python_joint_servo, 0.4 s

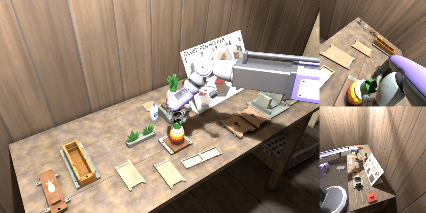R joints -45 84 143 31 -62 -60, 465 547 123, 1 -1 -100, -9 100 -1, 21, tips 15 19 121, 15 76 123, 6 36 86, -8 32 78, -18 32 70. Torso joints 697. Base. Camera -199 818 756, 75 -23 -62, -29 -96 -1
arm.servo_j([-0.785, 1.458, 0.143, 0.537, -1.080, -1.043])
arm.gripper.move(0.021)
arm.move_thumb(0.015, 0.019, 0.121)
arm.move_index(0.015, 0.076, 0.123)
arm.move_middle(0.006, 0.036, 0.086)
arm.move_ring(-0.008, 0.032, 0.078)
arm.move_little(-0.018, 0.032, 0.070)
torso.move(0.697)
base.move(0.000, 0.000, 0.000)

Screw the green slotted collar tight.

arm.servo_j([-0.771, 1.473, 0.245, 0.616, -1.655, -1.844])
arm.move_index(0.015, 0.075, 0.123)
arm.move_middle(0.006, 0.036, 0.087)
arm.move_little(-0.018, 0.033, 0.071)
